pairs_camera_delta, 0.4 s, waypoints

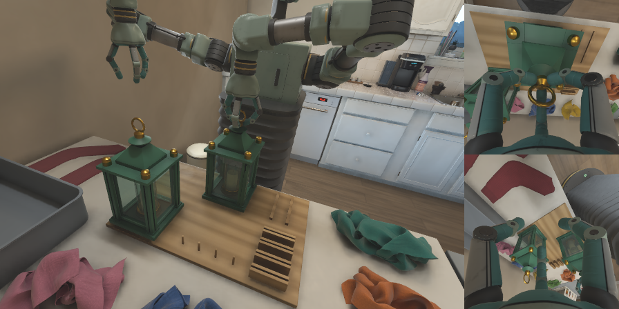R -320 -255 724, -9 86 50, 99 4 12, 63, tips 0 -40 147, 34 20 147, -34 19 147. L 19 -88 668, -9 86 49, 96 -5 27, 19, tips 0 18 132, 15 -8 132, -15 -9 132. Base. Camera 530, 9 -86 -50

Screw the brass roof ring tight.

R: position x=+0 y=+0 z=+1 grip=+1 index index_x=+0 index_y=+0 index_z=+0 middle middle_x=+0 middle_y=+0 middle_z=+0 | L: position x=+0 y=+0 z=+0 rotation rx=+0.0 ry=+0.7 rz=+0.3 grip=-1 thumb thumb_x=+0 thumb_y=+1 thumb_z=+0 index index_x=+1 index_y=+0 index_z=+0 middle middle_x=-1 middle_y=+0 middle_z=+0 | base forward=+0 left=+0 turn_left=+0.0
